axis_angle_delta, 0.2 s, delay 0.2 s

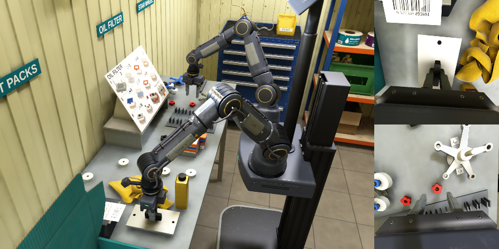R 459 -384 82, 0 0 -100, -96 29 0, 52. L 470 492 45, -1 0 -100, -6 -100 0, 14. Base. Camera 244 1238 918, 12 -83 -54, -99 -16 2

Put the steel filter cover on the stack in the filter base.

right position: -0.1 0.0 0.0
left position: 0.0 -0.3 9.2; rotation: -0.05 -0.31 -0.95 1.6; gripper: 0.0
